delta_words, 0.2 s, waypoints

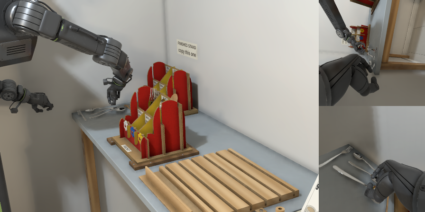R -258 592 1886, -12 99 -6, -42 0 91, 6, tips 15 26 90, 15 52 91, 6 36 62, -8 34 56, -18 33 50. L -542 576 1805, 6 79 61, -99 14 -8, 6, tips 14 -26 91, 15 -53 92, 5 -36 62, -8 -34 55, -18 -33 50. Base. Camera 612, -2 31 95, 100 6 0

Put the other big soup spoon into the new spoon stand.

R down 32 tipaway 0 open 1t500501500i501500500m500501500r500500500l500500500 L right 0 open 1t500500500i500499500m500500499r500500499l500500500 B500500500
